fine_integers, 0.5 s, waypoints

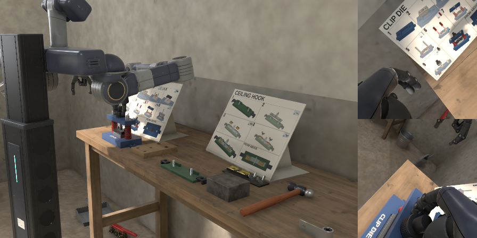R 412 111 143, 2 0 -100, 20 98 0, 33, tips 15 22 124, 25 70 125, 6 71 125, -10 42 57, -21 40 52. L 448 449 203, 0 0 -100, -91 42 0, 70, tips 15 -4 125, 24 -89 126, 7 -89 126, -10 -40 66, -22 -39 59. Base. Camera -814 -1274 526, 75 63 -22, 64 -77 0
41167,11150,14289,3216,31077,-26,3336,1456,2225,12416,2469,7011,12527,609,7111,12507,-1013,4157,5708,-2150,4032,5199,44800,44855,20285,-16889,26471,-15,7049,1487,-384,12461,2408,-8935,12565,660,-8930,12561,-1014,-3999,6625,-2181,-3945,5932,0,0,0

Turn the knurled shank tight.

41200,11093,14316,14977,27452,-196,1914,1824,5304,11405,2217,5453,12118,538,5665,12026,-1030,4269,5597,-2103,4017,5204,44847,44804,20337,-16889,26469,-5,7075,1492,-392,12463,2403,-8993,12550,658,-8913,12560,-1019,-4084,6603,-2083,-3953,5857,4,47,3
